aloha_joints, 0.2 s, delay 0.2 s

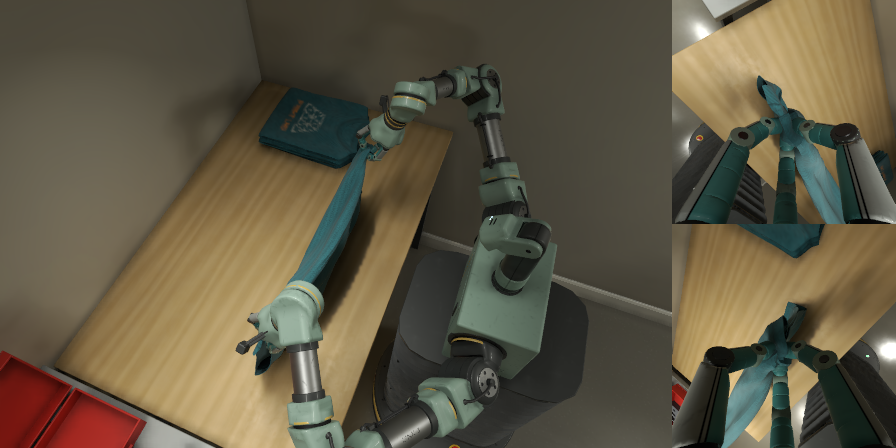R joints 134 56 -95 114 -114 120 20, 436 -281 310, 37 0 -93, -93 3 -37, 7, tips 0 -19 144, 8 -1 146, -8 -1 146. L joints 129 54 -92 108 -118 121 13, 470 282 309, 37 -1 -93, 93 -2 37, 6, tips 0 17 145, 8 -1 147, -7 1 146. Torso joints 266. Base. Camera 184 553 1297, 22 -50 -84, -93 -37 -3
[2.246, 0.936, -1.598, 1.888, -2.061, 2.115, 0.221, 0.04, 0.000, 0.017, 0.145, 0.008, -0.001, 0.147, -0.007, 0.001, 0.146, 2.337, 0.973, -1.650, 1.996, -1.991, 2.103, 0.341, 0.05, 0.000, -0.019, 0.144, 0.008, -0.001, 0.146, -0.008, -0.001, 0.146, 0.266, 0.000, 0.000, 0.000]

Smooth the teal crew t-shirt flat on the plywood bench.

[2.415, 0.895, -1.592, 1.790, -2.069, 2.206, 0.124, 0.24, 0.000, -0.008, 0.130, -0.028, 0.017, 0.113, 0.029, 0.017, 0.113, 2.493, 0.919, -1.644, 1.859, -2.005, 2.194, 0.211, 0.20, 0.000, 0.003, 0.131, -0.028, -0.016, 0.114, 0.028, -0.016, 0.113, 0.266, 0.000, 0.000, 0.000]
